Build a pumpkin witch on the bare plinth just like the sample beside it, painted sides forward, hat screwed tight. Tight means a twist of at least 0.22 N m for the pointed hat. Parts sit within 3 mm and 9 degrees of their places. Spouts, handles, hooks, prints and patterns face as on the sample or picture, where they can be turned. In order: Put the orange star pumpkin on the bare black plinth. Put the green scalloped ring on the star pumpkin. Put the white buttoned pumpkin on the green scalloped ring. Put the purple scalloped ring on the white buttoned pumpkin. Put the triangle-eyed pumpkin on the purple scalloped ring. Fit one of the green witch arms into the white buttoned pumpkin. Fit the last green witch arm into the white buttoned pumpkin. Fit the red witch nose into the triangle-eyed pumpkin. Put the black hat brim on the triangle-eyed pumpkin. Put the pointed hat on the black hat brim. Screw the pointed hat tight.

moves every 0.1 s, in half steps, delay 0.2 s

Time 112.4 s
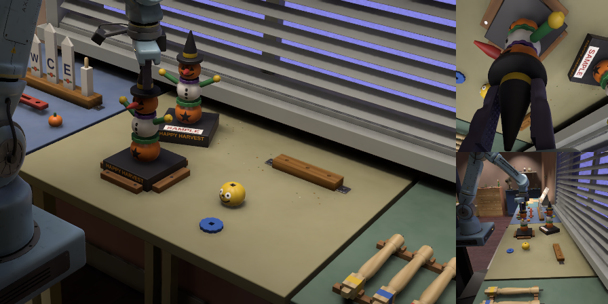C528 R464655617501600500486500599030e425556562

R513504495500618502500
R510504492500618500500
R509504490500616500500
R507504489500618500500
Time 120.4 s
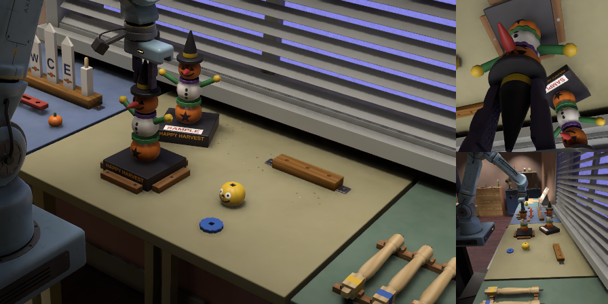C528 R461655616500600499431501572030e427556560

R515502505500614500500
R516502502500618500500
R515502497500616500500
R513502495500616500500
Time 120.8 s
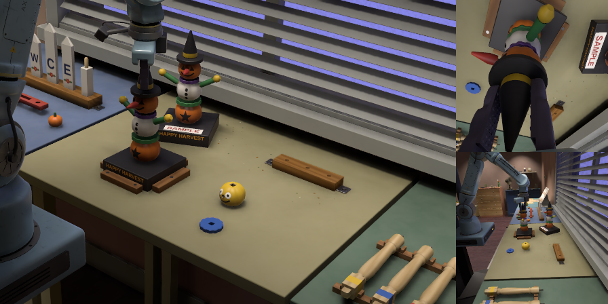C528 R464655617500600499508501600030e425557564

R512502491500618500500
R510502490500616500500
R507502487500616500500
R503502486500616500500
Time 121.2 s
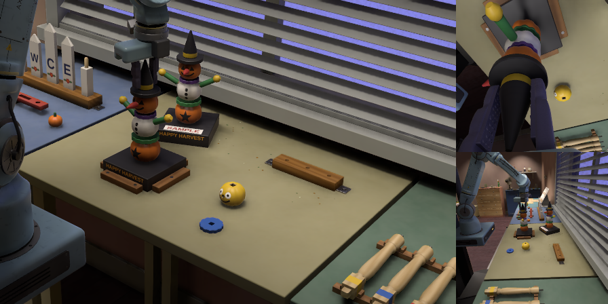C528 R467655615500600500582500557030e422557566

R499502485500616500500
R497502485500614500500e483500504
R493502486500614502500
R492502490500596502500
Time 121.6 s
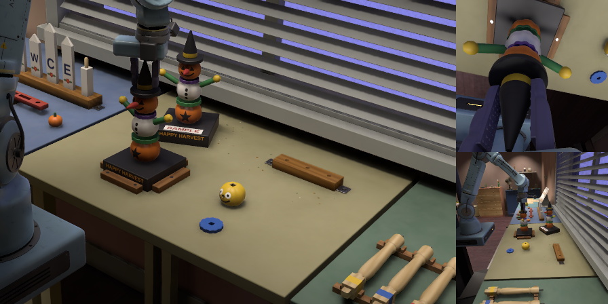C528 R468655612501600500597499475030e417557568

R495500495500552500500
hold
hold
R498500500500500500510
